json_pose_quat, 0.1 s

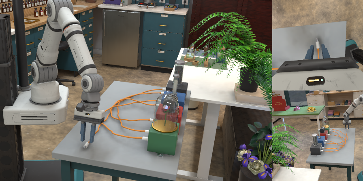R 282 -489 32, -9 -20 -98, -93 36 1, 26. Camera 290 -1605 687, 14 92 -37, 99 -13 6
{"arm": {"position": [0.282, -0.489, 0.032], "rotation": [0.093, 0.564, -0.819, 0.059], "gripper": 0.026}}

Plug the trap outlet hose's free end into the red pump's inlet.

{"arm": {"position": [0.281, -0.492, 0.015]}}
